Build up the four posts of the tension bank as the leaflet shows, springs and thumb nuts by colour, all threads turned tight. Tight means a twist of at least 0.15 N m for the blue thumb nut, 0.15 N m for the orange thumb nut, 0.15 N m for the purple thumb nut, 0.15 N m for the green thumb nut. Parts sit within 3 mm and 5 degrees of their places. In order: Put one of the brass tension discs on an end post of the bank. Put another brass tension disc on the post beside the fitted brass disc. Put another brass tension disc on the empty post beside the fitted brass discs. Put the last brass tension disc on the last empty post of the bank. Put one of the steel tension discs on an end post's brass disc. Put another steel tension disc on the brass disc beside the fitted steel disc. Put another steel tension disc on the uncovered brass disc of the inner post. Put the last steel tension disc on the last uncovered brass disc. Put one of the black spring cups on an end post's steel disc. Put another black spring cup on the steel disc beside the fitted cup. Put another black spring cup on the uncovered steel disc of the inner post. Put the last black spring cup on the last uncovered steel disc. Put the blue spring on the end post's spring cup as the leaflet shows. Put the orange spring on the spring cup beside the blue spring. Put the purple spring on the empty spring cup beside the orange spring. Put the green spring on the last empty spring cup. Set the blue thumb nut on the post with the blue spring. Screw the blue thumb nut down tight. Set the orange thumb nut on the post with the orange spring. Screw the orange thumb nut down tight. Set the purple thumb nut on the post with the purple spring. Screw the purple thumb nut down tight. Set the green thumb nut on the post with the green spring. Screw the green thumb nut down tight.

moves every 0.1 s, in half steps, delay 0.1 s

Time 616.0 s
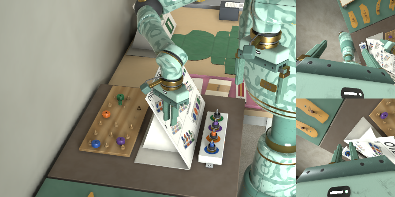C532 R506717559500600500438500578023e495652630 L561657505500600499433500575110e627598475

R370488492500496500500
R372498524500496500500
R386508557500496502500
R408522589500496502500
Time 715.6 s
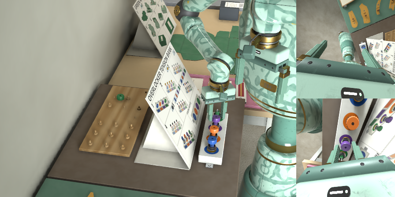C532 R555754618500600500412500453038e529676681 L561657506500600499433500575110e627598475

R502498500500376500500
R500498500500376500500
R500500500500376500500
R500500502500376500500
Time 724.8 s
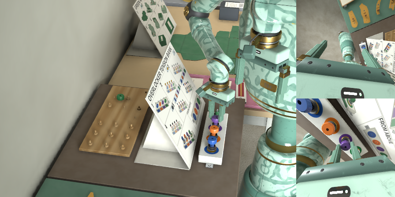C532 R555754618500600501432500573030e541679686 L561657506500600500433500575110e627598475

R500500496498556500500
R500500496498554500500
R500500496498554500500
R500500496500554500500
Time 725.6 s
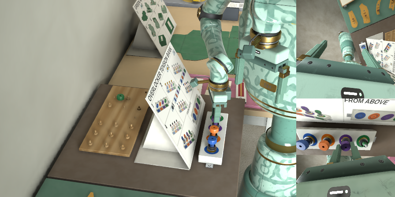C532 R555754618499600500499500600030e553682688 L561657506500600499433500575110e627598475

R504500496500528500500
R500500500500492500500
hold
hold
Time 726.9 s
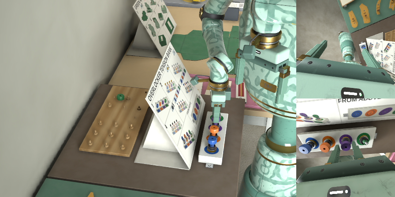C532 R555753618500600500507500600037e555682688 L561657506500600499433500575110e627598475

R467442448500498500500
R454434427500496500500e482546433
R445430415500496500500e473554410
R439428410500496500500e464552394
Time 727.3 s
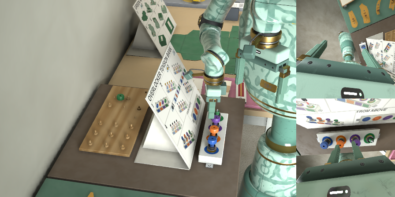C532 R547741606500600500505500600037e553688681 L561657506500600499433500575110e627598475

R437428408500494500500e437536388
R435428408500492500500e378496394
R433430412500492500500e338454402
R429430416502494500500e337422410
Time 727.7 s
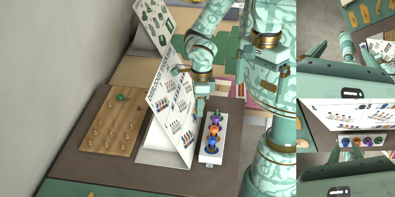C532 R534726587500600500501500600037e539694658 L562657505500600499433500575110e627598475

R427432417502494500500e361408415
R423432419500494500500e388402423
R419436423500494498500e418414431
R410440430500494498500e450436437
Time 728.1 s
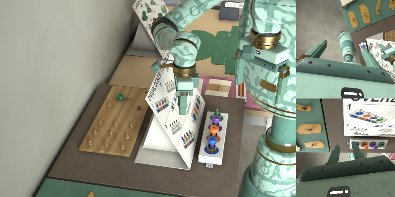C532 R519712569499600501496499600037e509676640 L561657505500600499433501575110e627598475

R400446438498492500500e473458444
R391454455498492500500e485470457
R381470481500492500500e489480477
R379486513500492500500e494490500
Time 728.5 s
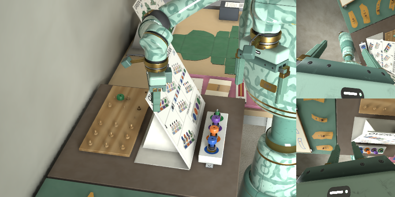C532 R497701558500600501491499600037e501665628 L561657505500600499433500575110e627598475

R387502551498492502500e498502532
R405516584500492502500e502510560
R429528608500492502500e507516583
R451536619500494500500e514518595
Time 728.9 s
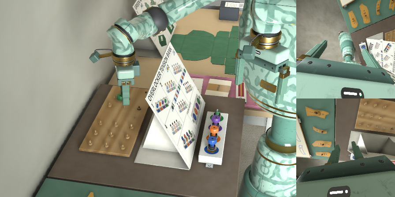C532 R475702569501600500485500599037e500665632 L561657505500600500433500575110e627598475

R469544622500494500500e524518602
R478550623500492500500e530516602
R487554621502492502500e536512598
R491556620502492500500e540508593
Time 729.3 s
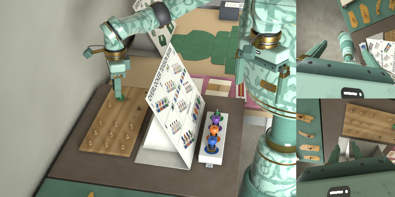C532 R469711594500600499480501598037e505668653 L561657505500600500433500575110e627598475

R493560616500492500500
R493564616500494500500
R495564614502494500500
R497564614502494500500e544498561
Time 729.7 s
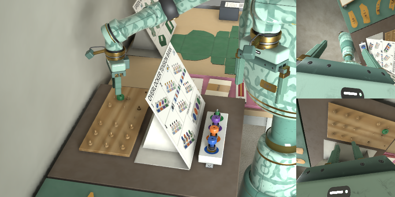C532 R467724619500600500475500597037e514669672 L561657506500600500433500575110e627599475

R497566614500492500500e547502551
R497568614500494500500
R497568612500494500500
R499570610502494500500
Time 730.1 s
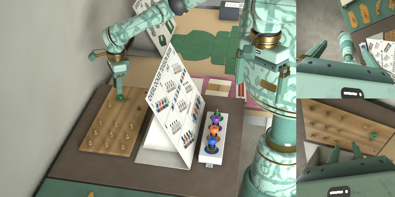C532 R466738643500600499471501596037e523669683 L561657506500600500433500575110e627598475

R499570610502494500500
R500570606
R500568598500496500500
R501564578500496500500
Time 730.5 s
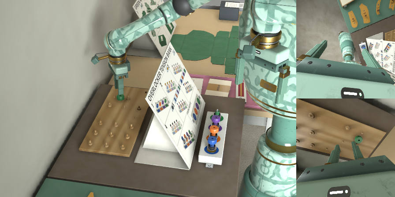C532 R466753665500600500467500595037e529670686 L561657506500600500433500575110e627598475

R501552550
R501534524
R500516508
hold
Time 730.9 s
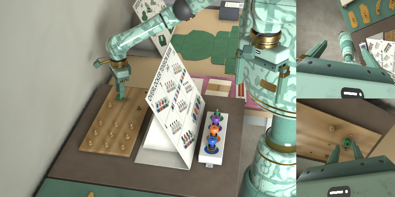C532 R466762675500600500466500594037e529674683 L561657506500600499433500575110e627598475

R500500498
hold
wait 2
R500498498
hold
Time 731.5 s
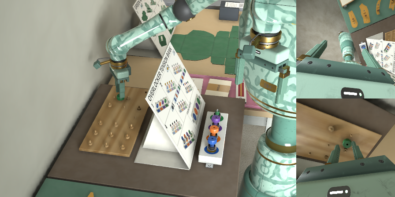C532 R466763675500600500466500594037e529674683 L561657505500600499433500575110e627598475

hold
R500506506
R499514510
R500518506
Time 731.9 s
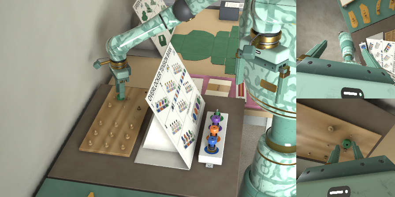C532 R465764676500600500466500594037e529675682 L561657506500600499433500575110e627598475

R500518502
R500516500
R500514500
hold
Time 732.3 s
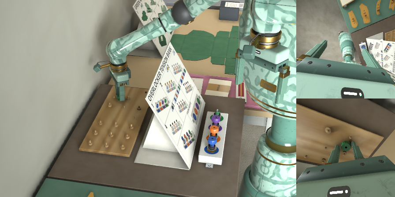C532 R465768676500600500466500594037e528677679 L561657505500600499433500575110e627598475

hold
R502500502
hold
R502500500500498500484
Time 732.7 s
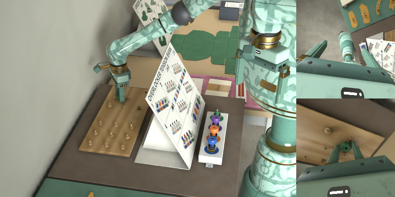C532 R465768676500600500466500594037e528677679 L561657506500600499433500575110e627598475

hold
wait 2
R500496500
R500478500
R500456496
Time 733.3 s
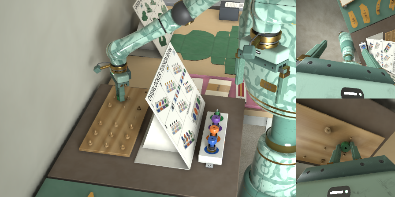C532 R465768676500600500465500594029e528676680 L561657506500600499433500575110e627598475

R502436472500492500500
R502424442500484500500
R501422414500478500500e497476520
R500424398498474500500
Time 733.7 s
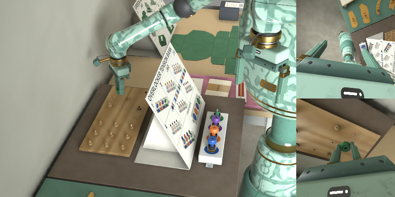C532 R466754668499600501458499591029e530670687 L561657506500600499433500575110e627598475

R501424390498470498500
R503424388500468498500
R503426388500466500500
R503424388498464500500
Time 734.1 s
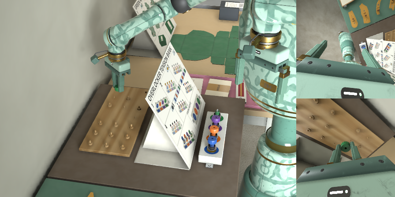C532 R466738646500600501440499580029e523667685 L561657506500600499433500575110e627598475

R503424388498462498500
R503424388498460498500
R505424388500458500500e456506439
R507426388500456500500e456508431
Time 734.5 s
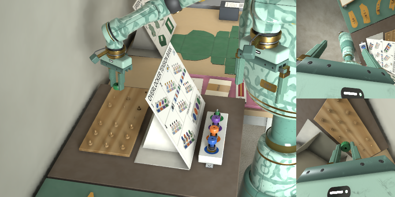C532 R467723623500600500420500560029e514666675 L561657506500600499433501575110e627598475

R509428388500454500500e457504423
R509428388498454500500e455496415
R511430386498454500500e457492409
R515434387500452500500e460488403
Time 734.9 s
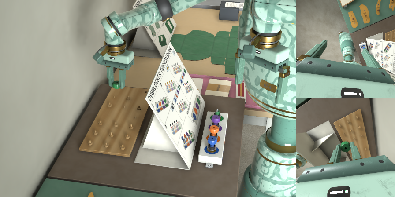C532 R469710602500600500406500535029e507666663 L561657505500600499433500575110e627598475

R519436385500452500500e466482400
R525438383500452500500e468470402
R539446386498450500500e474462408
R555454393498450500500e479460419
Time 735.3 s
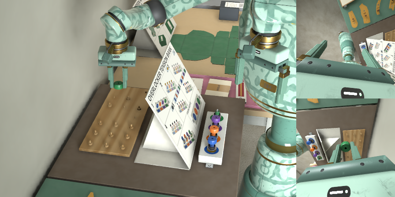C532 R473695575500600501400500496029e498660637 L561657505500600499433501575110e627598475

R577470413498452500500e490474435
R598488438500452500500e501494454
R614510467500452498500
R621528493500450498500e508518498
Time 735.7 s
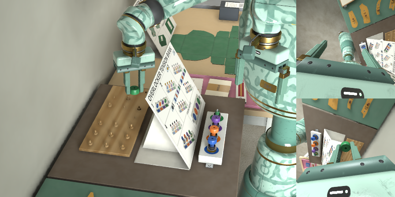C532 R488690559499600500406499465029e497656628 L561657505500600500433500575110e627598475

R619546525500450498500
R609556551500452498500
R596562570500454496500
R585566579500454498500e538562570
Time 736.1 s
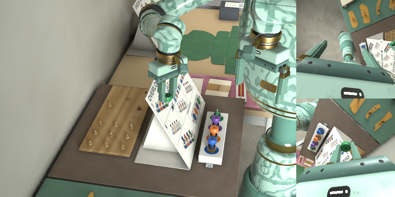C532 R511698562499600500425499434029e499662631 L561657505500600500433500575110e627599475

R577570587500454498500e549564581
R573570591500456498500e555556587
R566570594502456500500e560546596
R562570594502458500500
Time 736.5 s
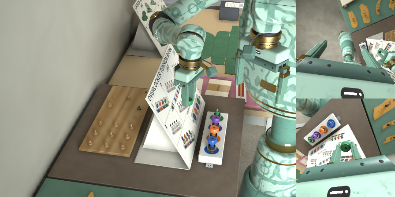C532 R530715582500600499454500411029e512677652 L561657505500600500433500575110e627599475

R560570596500460500500
R560568598500462500500
R558566598500464500500e558484604
R558566598500466500500e550470595
